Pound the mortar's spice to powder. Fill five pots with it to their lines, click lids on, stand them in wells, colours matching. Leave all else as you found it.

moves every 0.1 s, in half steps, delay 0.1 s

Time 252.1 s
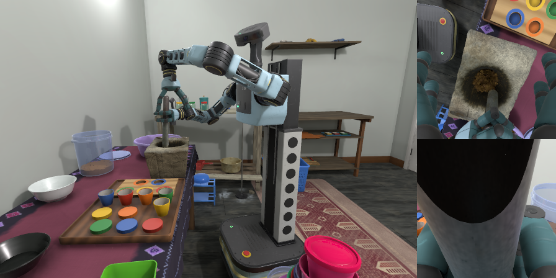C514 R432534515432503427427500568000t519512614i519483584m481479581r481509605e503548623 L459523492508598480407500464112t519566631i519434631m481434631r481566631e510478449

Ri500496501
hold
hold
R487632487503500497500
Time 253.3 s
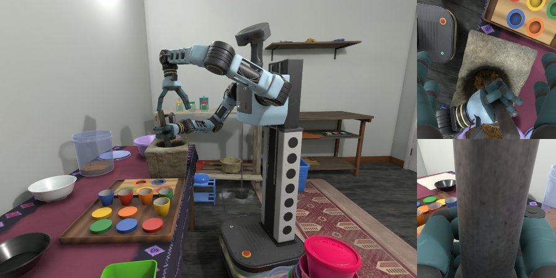C514 R433550505432503427427500568000t519512614i519483584m481480581r481510604e507560612 L460523492507598480407500464112t519566631i519434631m481434631r481566631e510478449

R544592486e562546478
R546546498i500494500e534522502
R547396510i500495501e463456529
R542458518i500494499r500508488e495478535
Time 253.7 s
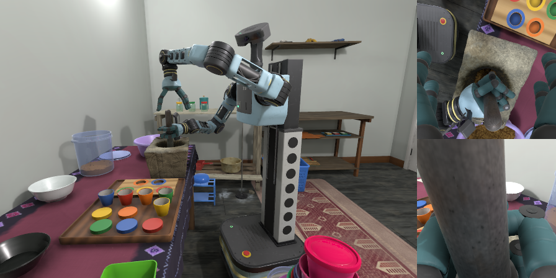C514 R440550504432503427427500568000t519512614i519483584m481480581r481511604e510562612 L460522492507598480407500464112t519566631i519434631m481434631r481566631e510478449

R538594521e573530510
R531544530i500495501m500497504e537504530
R524396536i500496501e456436552
R513454540m500497503e482458550
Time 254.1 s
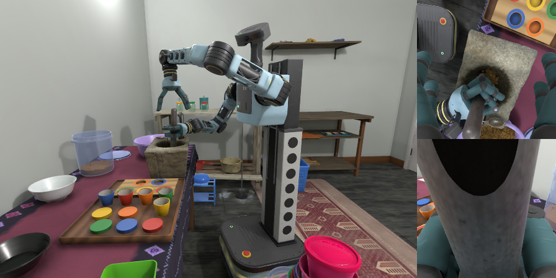C514 R444551509432503427426500568000t519512614i519483584m481480581r481511604e514561617 L460523492507598481407500464112t519566631i519434631m481434631r481566631e510478449

R506594538e561518514
R499570536m500496503e535502524
R491402530e439424547
R478420530e439430545
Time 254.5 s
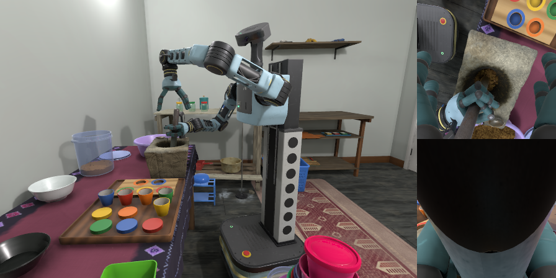C514 R443552514432502426426500568000t519512614i519483584m481479581r481510605e516559622 L460522491507598481407500464112t519566631i519434631m481434631r481566631e510478449

R471570528e519508500
R477612520e534528489
R477472507e462462512
R475380500i500494499m500497503r500509488e413422524
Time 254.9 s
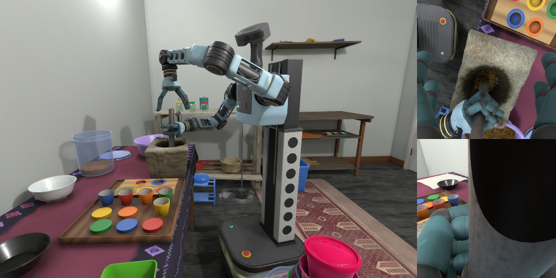C514 R438554517433502426426501567000t519512614i519483584m481479581r481509605e515558623 L460522492507598480407500464112t519566631i519434631m481434631r481566631e510478449

R463492495m500498505r500509488
R469610489m500498505r500509488
R481530479i500495501m500499506
R489378472i500494499
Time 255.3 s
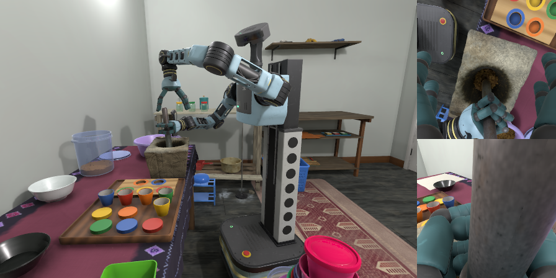C514 R432556516432503426426501568000t519512614i519483584m481479581r481509605e512559620 L460522492507598480407500464112t519566631i519434631m481434631r481566631e510478449

R494418468m500500507
R494564468
R502650468i500494500m500500507
R510496467i500495501r500508488
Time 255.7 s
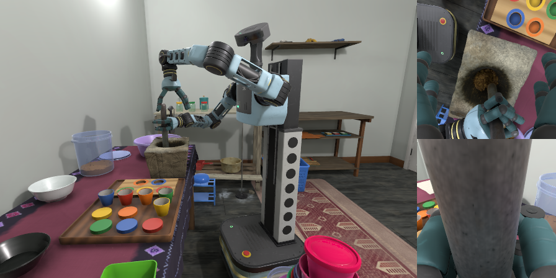C514 R430555511432503426426500568000t519512614i519483584m481480581r481510604e510560615 L460523492507598480407500464112t519566631i519434631m481434631r481566631e510478449

R521382466i500494499m500499506e432452499
R526478464r500508488e486502483
R533594466m500498505e547548462
R539512479i500494500m500497504e508514487
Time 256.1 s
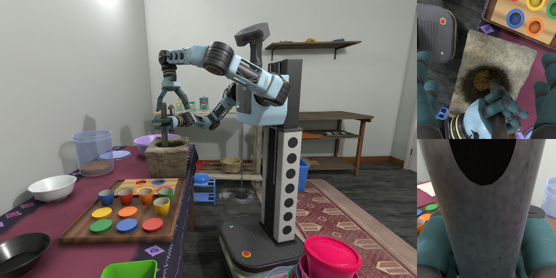C514 R433553505432503426426500568000t519512614i519483584m481480581r481511604e508562611 L459523492508598480407500464112t519566631i519434631m481434631r481566631e510478449

R547396489i500494499e458462513
R543490497m500498505e511500509
R547596502e570540494
R542510514503500497500i500495501m500497504e521502520
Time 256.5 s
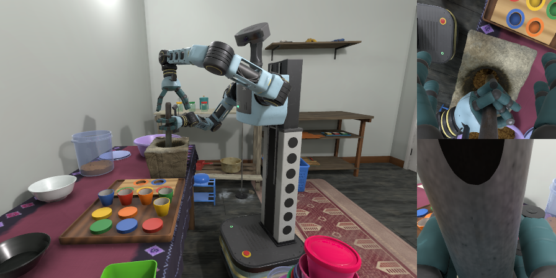C514 R439553504432503426426500568000t519512614i519483584m481480581r481511604e512563611 L459523492508598480407500464112t519566631i519434631m481434631r481566631e510478449

R540390525m500497503e457448543
R529480531e507482540
R527606533i500496501m500496502e574524516
R515528535e522488537
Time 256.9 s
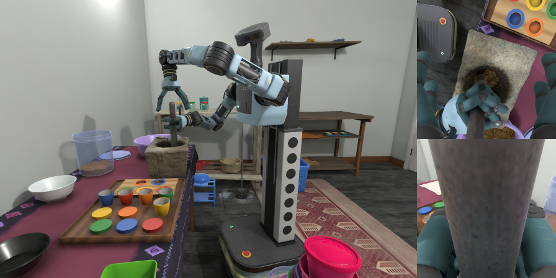C514 R444553508432503427427500568000t519512614i519483584m481480581r481511604e515563616 L459523492508598481407500464112t519566631i519434631m481434631r481566631e510478449

R510392537m500495501e446428555
R494464540m500495501e481460544
R491602538e555520508
R485562530e521500519
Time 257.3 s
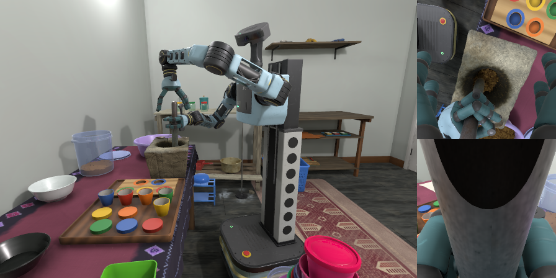C514 R443552514432502427427500568000t519512614i519483584m481479581r481510604e517560622 L459523492508598480407500464112t519566631i519434631m481434631r481566631e510478449

R482390523m500496502e427418540
R485328518507500496500m500496502r500509488e388384551
R495350510m500497503e408398540
R508428504m500497504r500509488
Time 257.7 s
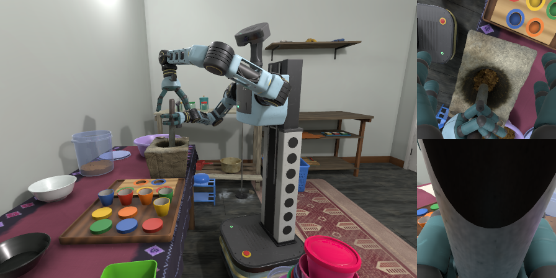C514 R439536517432502426426500568000t519512614i519483584m481479581r481509605e507549627 L459523492508598480407500464112t519566631i519434631m481434631r481566631e510478449

Rm500498505
hold
Rm500499506
R502496499
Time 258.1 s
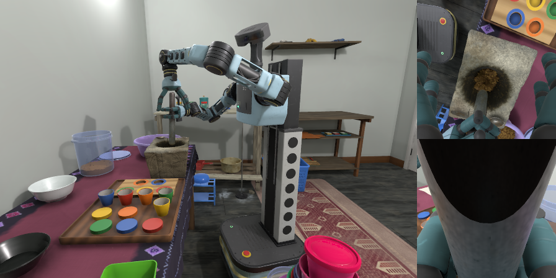C514 R440533518433502426426500567000t519512614i519483584m481479581r481509605e506547627 L460523492507598480407500464112t519566631i519434631m481434631r481566631e510478449

R494558502
R480686504503500497500m500499506
R473702502
R475542495e488502489
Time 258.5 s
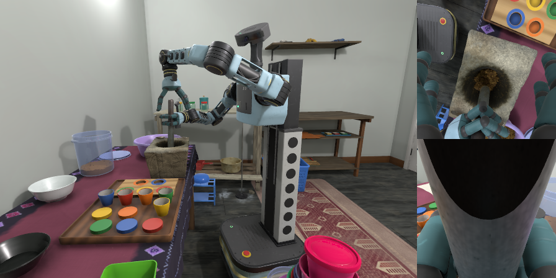C514 R437552518433501426426500567000t519512614i519483584m481479581r481510605e515558623 L460523492507598480407500464112t519566631i519434631m481434631r481566631e510478449

R479394488e421436509
R473482481i500494499e463492483
R477606474m500499506e522552445
R488534468i500495501e488522462
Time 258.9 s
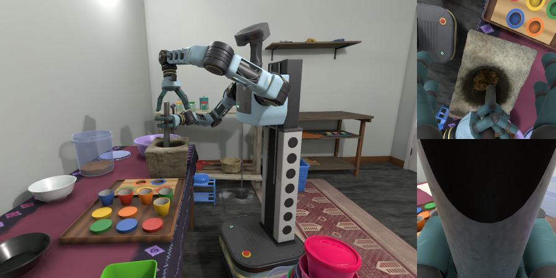C514 R431552515433502426426500567000t519512614i519483584m481480581r481510605e511558619 L459523492508598480407500464112t519566631i519434631m481434631r481566631e510478449

R498400463e431458487
R504476459i500494499m500498505e467496475
R509596457e529546447
R522530464i500494500e503520470
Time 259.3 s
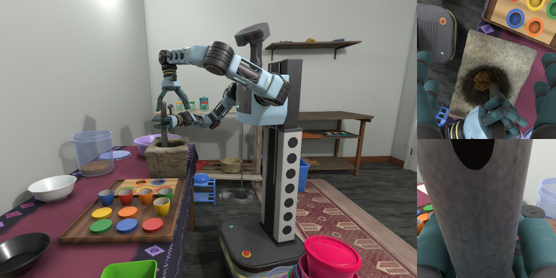C514 R430552509432503426426500568000t519512614i519483584m481480581r481510604e508560614 L460523492507598480407500464112t519566631i519434631m481434631r481566631e510478449

R532396469i500494499m500498504r500508488e448466496
R538470473m500498505e491500492
R543596478e558548471
R545530490i500494500e526518496
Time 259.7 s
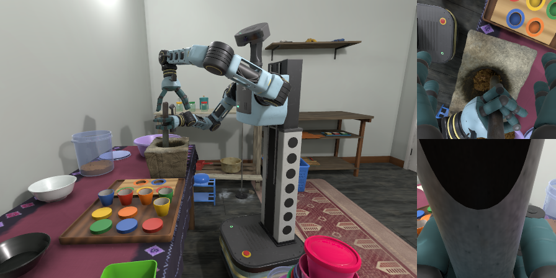C514 R435552504432503426426500568000t519512614i519483584m481480581r481510604e510563611 L459523492508598480407500464112t519566631i519434631m481434631r481566631e510478449

R547396502i500495501m500497504r500508488e461462523
R542472512i500494499m500498505r500508488e505490523
R543598516i500494500e573532506
R536530526i500495501e531500530
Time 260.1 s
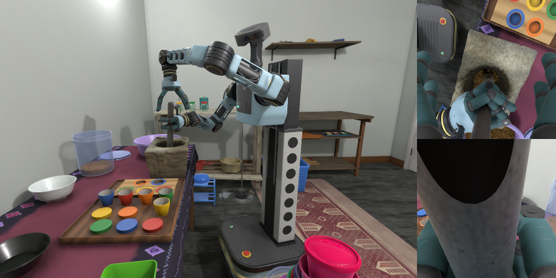C514 R441553505432503426426500568000t519512614i519483584m481480581r481510604e514564612 L459523492508598481407500464112t519566631i519434631m481434631r481566631e510478449

R531392532i500496501m500497504e455442550
R518464536e492470547
R514600537m500497503e566518516
R503550537e529494531
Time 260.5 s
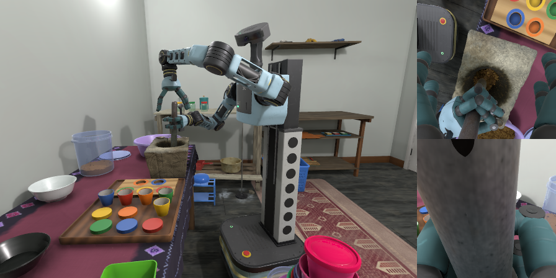C514 R444552511432503426426500568000t519512614i519483584m481480581r481510604e517562618 L459523492508598481407500464112t519566631i519434631m481434631r481566631e510478449

R496392535m500496503e439424551
R482442535r500509488e454444546
R479592532e534514502
R478590524e526512502
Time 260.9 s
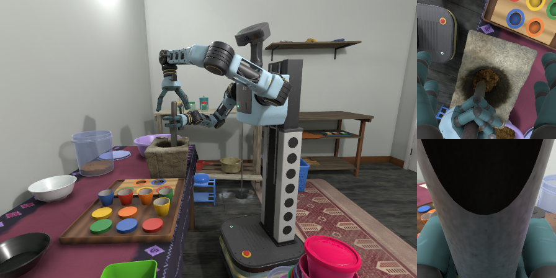C514 R441550516432502426426501568000t519512614i519483584m481479581r481510605e516558623 L459523492508598480407500464112t519566631i519434631m481434631r481566631e510478449

R478422511e437438527
R473406507m500496503r500509488e416426531
R463548502m500497503e486504488
R470606493r500509488e513532469
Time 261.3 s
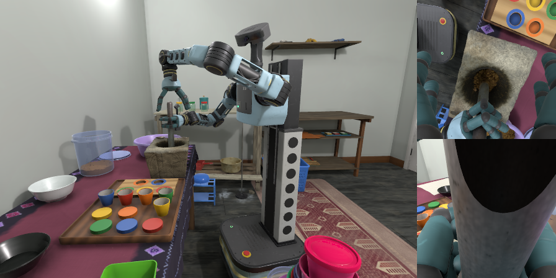C514 R436547518432502426426500568000t519512614i519483584m481479581r481510606e511555624 L459523492508598480407500464112t519566631i519434631m481434631r481566631e510478449

R477474482e453474490
R488378475i500495500e413434505
R484460471i500494499e458486482
R489618472e534558443
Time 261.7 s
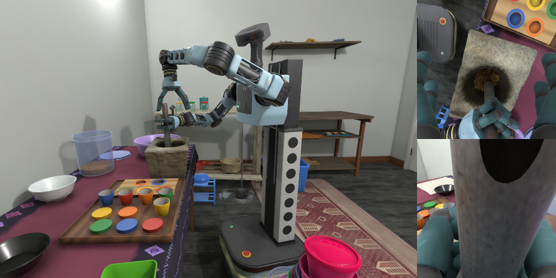C514 R431544514432502426426500568000t519512614i519483584m481479581r481510605e506554621 L459523492508598480407500464112t519566631i519434631m481434631r481566631e510478449

R497612470i500495501e533558447
R506434467e453474484
R517394463i500494499m500498505r500509488e436458496
R519534460m500499505e511528463
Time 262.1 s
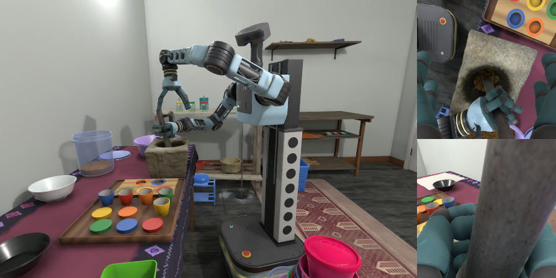C514 R430546509433502426426500568000t519512614i519483584m481480581r481510605e505557615 L459523492508598480407500464112t519566631i519434631m481434631r481566631e510478449

R531594465m500499506e540548460
R536454476i500495501e478490490
R543410484i500494499m500498505r500508488e461468510
R542540488r500508488e539526490
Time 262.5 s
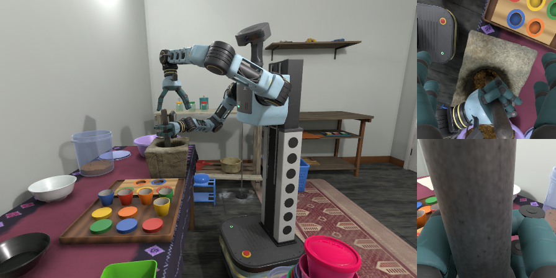C514 R435546505432503427427500568000t519512614i519483584m481480581r481511604e506559612 L460523492508598480407500464112t519566631i519434631m481434631r481566631e510478449

R547594495e563540492
R545452509i500495501m500497504e490482522
R542406520i500494500m500497504e465456541
R533538525r500508488e545510521
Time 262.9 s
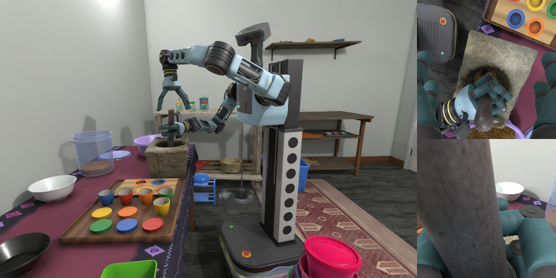C514 R441546505432502426426500568000t519512614i519483584m481480581r481511604e509561614 L460523492507598481407500464112t519566631i519434631m481434631r481566631e510478449

R533594531i500495501e568522522
R520452536i500496501m500497503e485460545
R515332533m500496503e413408555
R507334523504500499500m500496502e408410542
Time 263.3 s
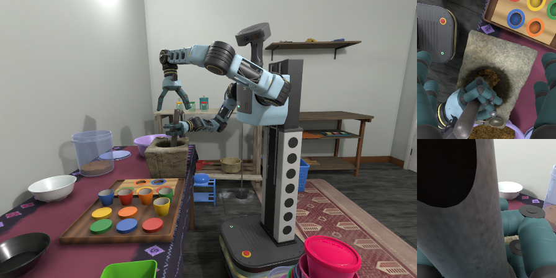C514 R444544511432502426426500568000t519512614i519483584m481480581r481511604e512559619 L460523492507598481407500464112t519566631i519434631m481434631r481566631e510478449

R512408511
R511458503
R508480499
Rm500495501
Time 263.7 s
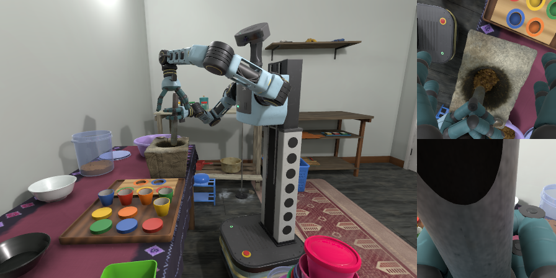C514 R445533512432503426426500568000t519512614i519483584m481480581r481510604e506552622 L460523492507598480407500464112t519566631i519434631m481434631r481566631e510478449

hold
R500564506503500497500
R495690516
R496700527e605566493
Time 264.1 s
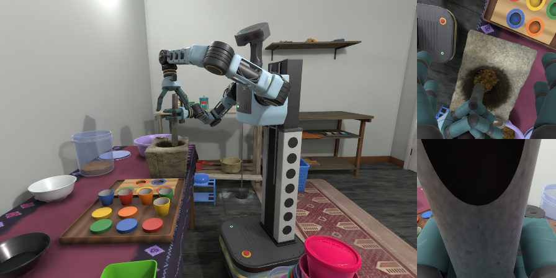C514 R444542513432502427427500568000t519512614i519483584m481479581r481510604e512557622 L460523492507598481407500464112t519566631i519434631m481434631r481566631e510478449

R492528528m500496502e502480527
R485398526e425416547
R469498522m500496503r500509488e475472519
R470610518m500497503e531528484
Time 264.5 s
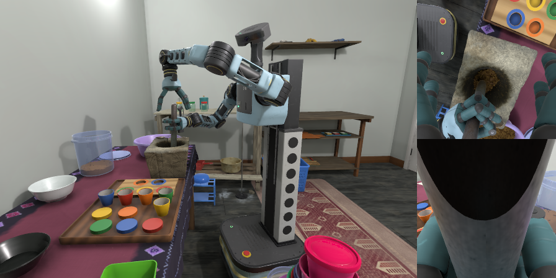C514 R440545517432502427426500568000t519512614i519483584m481479581r481510605e513555625 L459523492508598480407500464112t519566631i519434631m481434631r481566631e510478449

R473538507e489494499
R476386497m500497504e418428518
R469452489i500494499r500509488
R467596483m500498505
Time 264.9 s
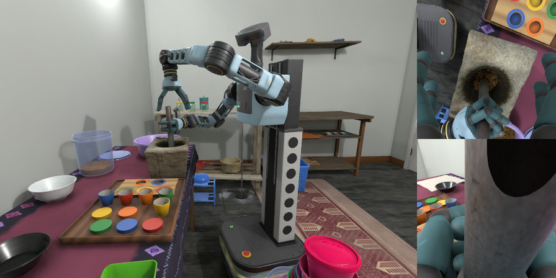C514 R434544517432502427427500568000t519512614i519483584m481479581r481509605e509553624 L459523492508598480407500464112t519566631i519434631m481434631r481566631e510478449

R479570475i500494500
R492406469i500495501e430452491
R498436463i500494499m500499506e440468490
R497582459r500509488e514542447
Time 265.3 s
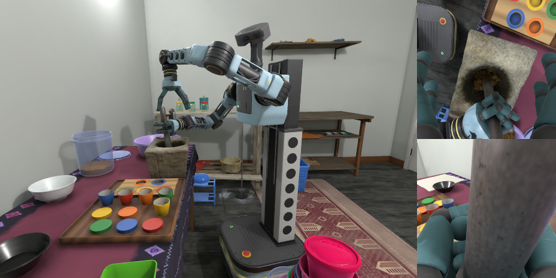C514 R431544513432502426426500568000t519512614i519483584m481479581r481510605e505554619 L459523492508598480407500464112t519566631i519434631m481434631r481566631e510478449

R510574459i500494500e514538458
R522414464i500495501e448466487
R531432467i500494499m500499506r500509488e461476496
R534578470e545546463
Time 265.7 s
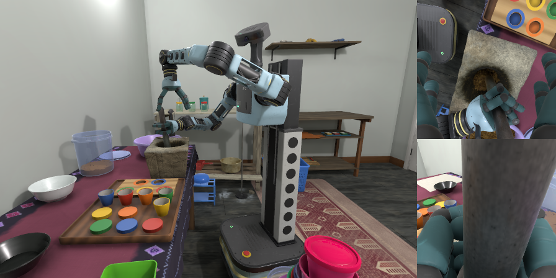C514 R432544506432502427427500568000t519512614i519483584m481480581r481510604e504557614 L459523492508598480407500464112t519566631i519434631m481434631r481566631e510478449

R541574478m500498505e540540481
R546412492i500495501m500498504e466468511
R546432500i500494499m500498505r500508488e476472524
R545580504e565534498
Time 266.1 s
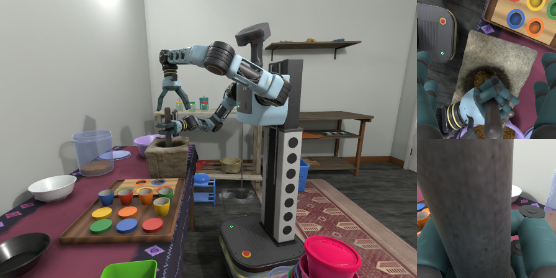C514 R438544504432502427427500568000t519512614i519483584m481480581r481511604e506559613 L459523492508598480407500464112t519566631i519434631m481434631r481566631e510478449

R545572515i500495501m500497504e554524516
R538410526m500497503e469454540
R531424532i500496501m500496502e472454551
R523574532e561516518
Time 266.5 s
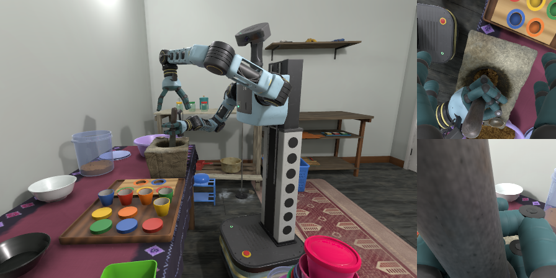C514 R443544507432502427427500568000t519512614i519483584m481480581r481511604e510559617 L460523492508598481407500464112t519566631i519434631m481434631r481566631e510478449

R518590536m500495501e557514526
R505428536e463440548
R496408539m500495500e444428556
R484550537m500495501r500509488e523498518
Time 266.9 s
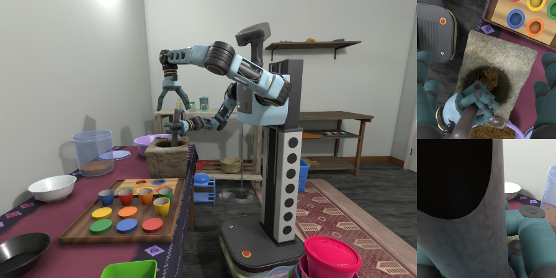C514 R444545513432502426426500568000t519512614i519483584m481479581r481510605e512556622 L460523492507598481407500464112t519566631i519434631m481434631r481566631e510478449

R485612532
R480482521
R478386516m500496502r500509488
R464498514r500509488
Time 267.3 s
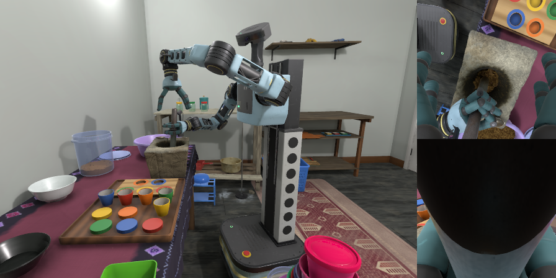C514 R440548517432502427427501568000t519512614i519483584m481479581r481509606e514556624 L460523491507598481407500464112t519566631i519434631m481434631r481566631e510478449

R466608507m500497503r500509488
R473536494m500497504e483498487
R480384483m500498505e414432507
R477450474i500494499
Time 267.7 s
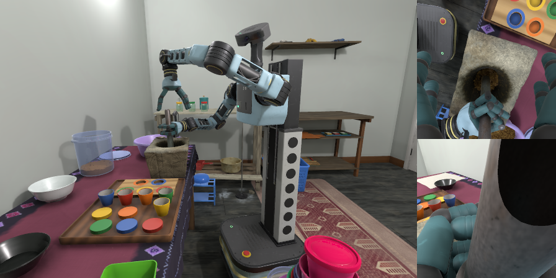C514 R434550517432503427427501568000t519512614i519483584m481479581r481509606e511556622 L460522492507598480407500464112t519566631i519434631m481434631r481566631e510478449

R476596470m500499506
R489564466i500495500
R503412463i500495501m500500507e436460485
R512446458i500494499r500509488e457480484
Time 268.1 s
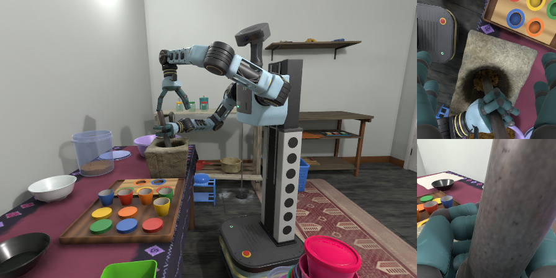C514 R430551512432503427427500568000t519512614i519483584m481479581r481510605e508558617 L460523492507598480407500464112t519566631i519434631m481434631r481566631e510478449

R516588457e530546448
R526562464i500494500m500499506e519534467
R535410472r500508488e453466496
R539448479i500494499m500499506r500508488e476482504
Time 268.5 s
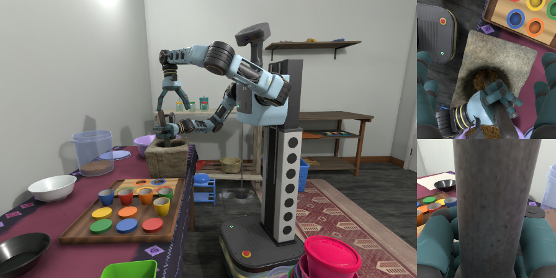C514 R433551506432504427427500568000t519512614i519483584m481480581r481511604e507560612 L460523492507598480407500464112t519566631i519434631m481434631r481566631e510478449

R543588482m500498505e559546475
R546562494i500494500e541530497
R545386504i500495501m500497504r500508488e455454523
R535318510m500496503e412418535
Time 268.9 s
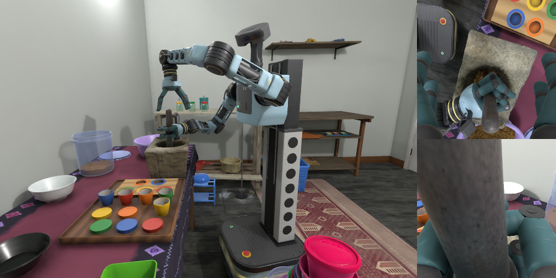C514 R439551504432503427427500568000t519512614i519483584m481480581r481511604e510562612 L460522492507598481407500464112t519566631i519434631m481434631r481566631e510478449

R525354505i500496501
R520438502505498496500m500496502
R511474501
hold
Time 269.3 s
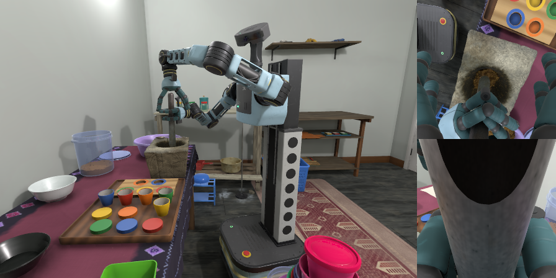C514 R442533505432503426426500568000t519512614i519483584m481480581r481511604e502554615 L460523492507598480407500464112t519566631i519434631m481434631r481566631e510478449

Rm500495501
hold
R507556502
R513686508501502497500e606574491
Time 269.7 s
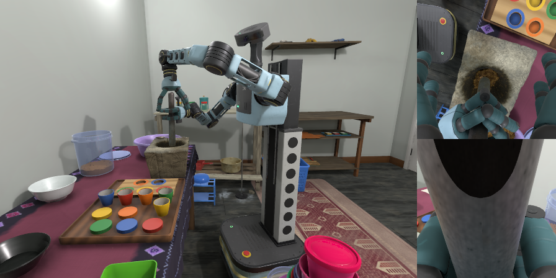C514 R442535505433502426426500567000t519512614i519483584m481479581r481510604e503555615 L460523492508598480407500464112t519566631i519434631m481434631r481566631e510478449

R523692520503500497500e616570501
R524510530e515488535
R524410536e455438556
R510516539e516484537
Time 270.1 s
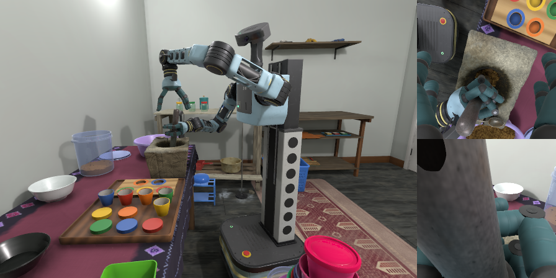C514 R444546509433501426426500567000t519512614i519483584m481479581r481510604e513560618 L460523492507598481407500464112t519566631i519434631m481434631r481566631e510478449

R508614537e564520517
R496510535m500496502e501474535
R491384532e427412553
R476472531m500497503r500509488e467458534
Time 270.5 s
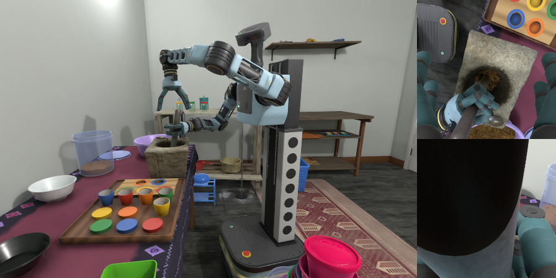C514 R443549515433502426426500567000t519512614i519483584m481479581r481509605e515558623 L460523491507598481407500464112t519566631i519434631m481434631r481566631e510478449

R475610527r500509488e541526491
R476570516e512508498
R477400505m500498504e424426525
R477388501m500498504r500509488e416424525
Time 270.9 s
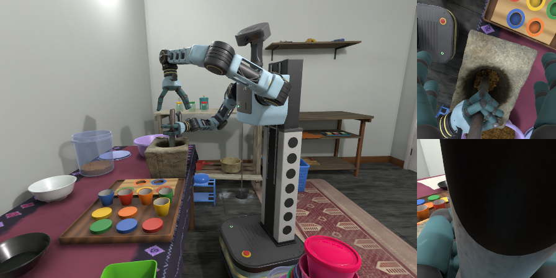C514 R438552517433502426426501567000t519512614i519483584m481479581r481509606e514557624 L460522492507598480407500464112t519566631i519434631m481434631r481566631e510478449

R474496498
R479650494r500509488
R483604487
R486424477e436458496
